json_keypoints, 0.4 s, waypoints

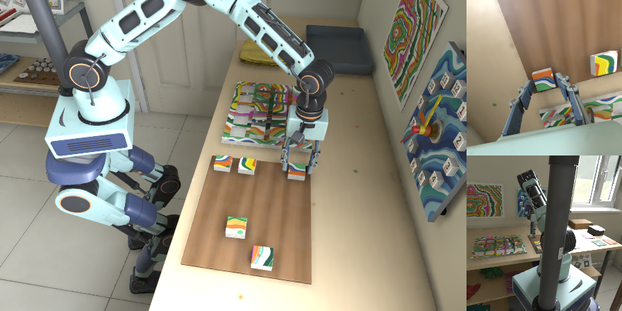R 563 -254 46, 0 0 -100, -94 35 0, 58. Camera 270 -843 712, 13 70 -70, 98 -18 -1
{"arm": {"points": [563.7, -254.5, 166.5, 599.7, -267.7, 46.3, 526.9, -240.2, 46.7]}}

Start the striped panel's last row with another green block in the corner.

{"arm": {"points": [563.8, -255.3, 156.1, 592.1, -266.0, 36.0, 534.7, -243.8, 36.2]}}
